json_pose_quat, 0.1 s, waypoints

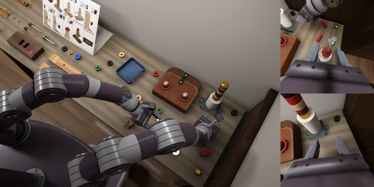R 507 -533 75, 68 -20 -70, -27 -96 0, 53. L 351 -326 167, -3 -73 -68, -100 5 -1, 53. Base. Camera 99 -408 1104, 35 22 -91, 45 -89 -4
{"right": {"position": [0.507, -0.533, 0.075], "rotation": [0.055, 0.914, -0.127, 0.382], "gripper": 0.053}, "left": {"position": [0.351, -0.326, 0.167], "rotation": [0.289, 0.630, -0.665, 0.279], "gripper": 0.053}, "base": [0.000, 0.000, 0.000]}

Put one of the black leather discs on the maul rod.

{"right": {"position": [0.530, -0.555, 0.075], "rotation": [0.056, 0.913, -0.124, 0.384]}, "left": {"position": [0.355, -0.290, 0.177], "rotation": [0.288, 0.630, -0.664, 0.280]}}
